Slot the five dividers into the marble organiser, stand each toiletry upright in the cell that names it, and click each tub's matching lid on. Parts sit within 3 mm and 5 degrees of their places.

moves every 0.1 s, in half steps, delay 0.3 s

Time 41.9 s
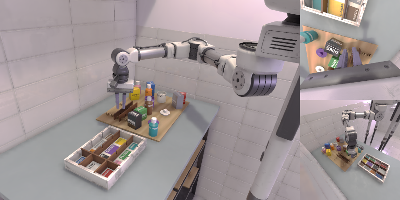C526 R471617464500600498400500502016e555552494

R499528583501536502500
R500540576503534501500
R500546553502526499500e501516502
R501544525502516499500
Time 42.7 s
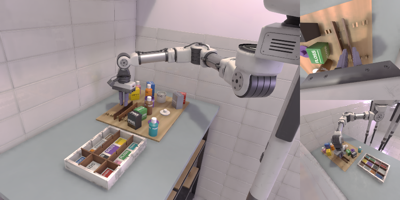C526 R471629492500600499411500545016e560557496

R500502500
R500520500
R500538500500502500500
R500542500
R500532500
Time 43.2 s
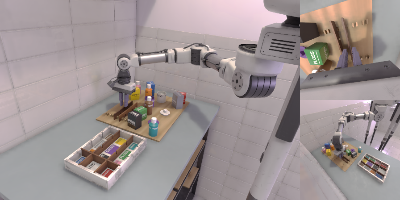C526 R471629492500600500411500545016e560558495

R500518500
hold
hold
R500500500
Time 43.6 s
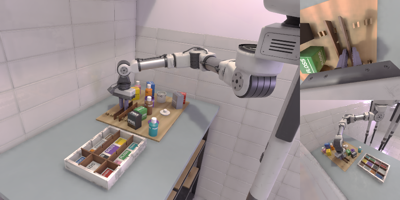C526 R471638492500600500411500545016e559563495

R500500500501500502484
hold
hold
hold
hold
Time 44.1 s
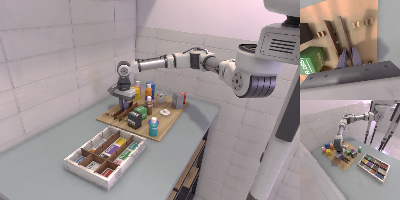C526 R471638492499600500411499545015e559563495

hold
R500470500
R500438500500498500500
R500416493500492500500e502450503
R502414483499484498500e500446500
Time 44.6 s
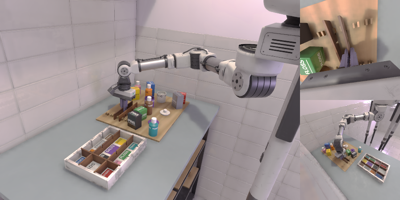C526 R471638492499600500411499545004e560563495

R502432467499474498500
R502458448500466500500
R501476442500462500500
R502484439500462500500
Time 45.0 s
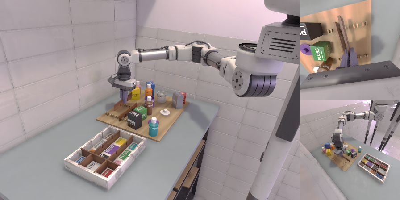C526 R471622491499600500408499540004e560554496

R503490436500462500500e489492497
R503492436500460500500e489492497
R503496436500460500500e486496496
R503498436500462500500e483496494
